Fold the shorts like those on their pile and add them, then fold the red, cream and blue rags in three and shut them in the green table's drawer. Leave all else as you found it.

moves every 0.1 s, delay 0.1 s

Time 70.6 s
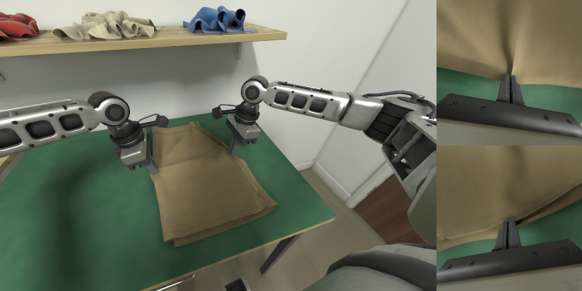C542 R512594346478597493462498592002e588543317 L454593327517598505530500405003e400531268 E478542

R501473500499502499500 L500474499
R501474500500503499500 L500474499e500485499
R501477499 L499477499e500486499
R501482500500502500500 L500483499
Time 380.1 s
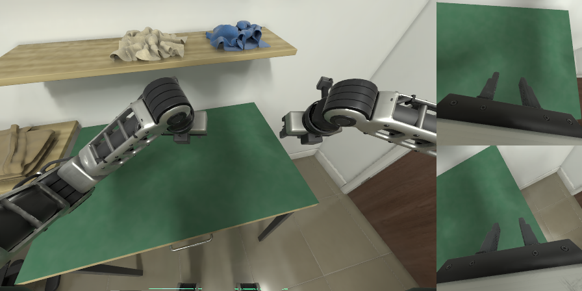C550 R554587334500587550600500499041e617546273 L480587334500587550600500499043e422576286 E500550

hold
R500493502 L502493500e499493506
R500485504501500500500 L504485502501500500500e498484513
R500475507 L506475504502500500500e499474520
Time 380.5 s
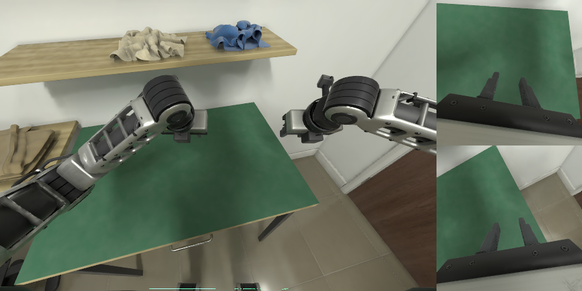C550 R554585334500586550600500499041e617546273 L481585334500587550600500499043e422575286 E500550

R500467510502500500500 L508467506502500500500e501467524
R499461515503500501500 L510462508502500500500e503462525
R499460517 L511460510502500500503e504459524
R498461519502500500500 L510461513502500500500e504457521
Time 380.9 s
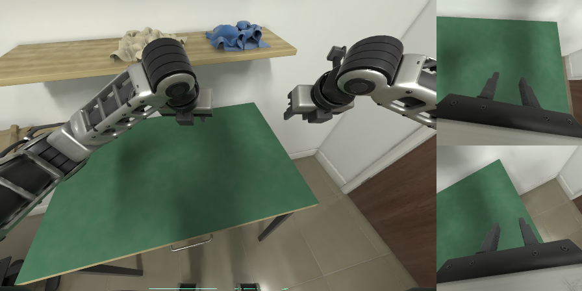C550 R554571339500585553600501499041e616542276 L484571337500585553600500499043e422562296 E500550

R497463521503500500500 L510463515503501500500e503457517
R497465523503501500500 L510465517503501499500e504456513
R497467524503501500500 L511466517503500499500e504458510
R497469525503500500500 L510469518e504460507
